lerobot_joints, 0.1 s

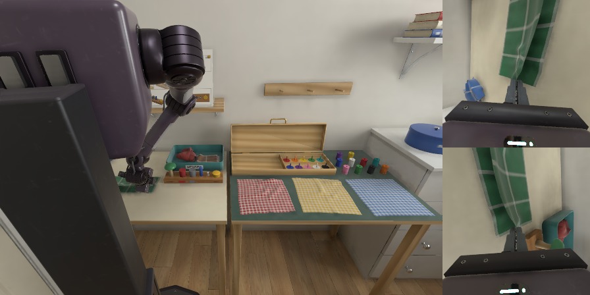R joints 59 2 -133 74 -30 -62 87, 437 -22 846, 68 -8 -73, 69 -28 67, 2. L joints 29 49 -84 78 5 -12 -13, 503 224 845, 62 -28 -73, -74 11 -67, 2. Torso joints 945. Base. Camera -431 -201 1482, 86 -19 -48, -22 -97 -2
{"right_j1.pos": 59.0, "right_j2.pos": 1.8, "right_j3.pos": -133.2, "right_j4.pos": 74.4, "right_j5.pos": -30.0, "right_j6.pos": -62.2, "right_j7.pos": 86.7, "right_grip.pos": 2, "left_j1.pos": 29.0, "left_j2.pos": 48.6, "left_j3.pos": -83.7, "left_j4.pos": 77.7, "left_j5.pos": 5.4, "left_j6.pos": -12.1, "left_j7.pos": -13.5, "left_grip.pos": 2, "t1.pos": 944.5, "forward.pos": 0.0, "left.pos": 0.0, "turn_left.pos": 0.0}

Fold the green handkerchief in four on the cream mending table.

{"right_j1.pos": 63.8, "right_j2.pos": 6.9, "right_j3.pos": -128.2, "right_j4.pos": 80.4, "right_j5.pos": -34.2, "right_j6.pos": -56.0, "right_j7.pos": 85.1, "right_grip.pos": 0, "left_j1.pos": 34.1, "left_j2.pos": 50.2, "left_j3.pos": -81.6, "left_j4.pos": 81.4, "left_j5.pos": -7.2, "left_j6.pos": -15.7, "left_j7.pos": -9.7, "left_grip.pos": 0, "t1.pos": 944.5, "forward.pos": 0.1, "left.pos": 0.1, "turn_left.pos": 0.0}
